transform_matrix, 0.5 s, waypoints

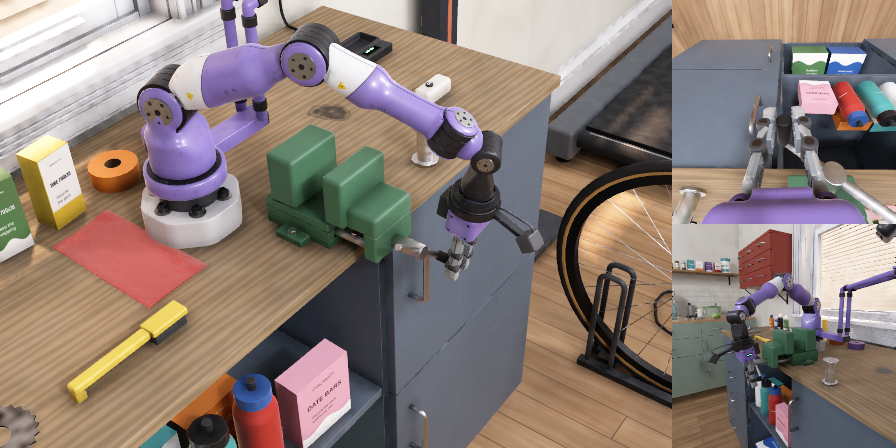R 370 156 862, -18 1 -98, 4 -100 -2, 16. Camera 882 -670 1697, -52 59 -61, 77 63 -6
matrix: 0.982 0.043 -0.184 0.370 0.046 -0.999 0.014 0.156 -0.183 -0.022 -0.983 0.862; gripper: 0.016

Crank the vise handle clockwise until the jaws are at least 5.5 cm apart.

matrix: 0.998 0.002 -0.058 0.372 0.006 -0.998 0.062 0.139 -0.058 -0.062 -0.996 0.961; gripper: 0.010
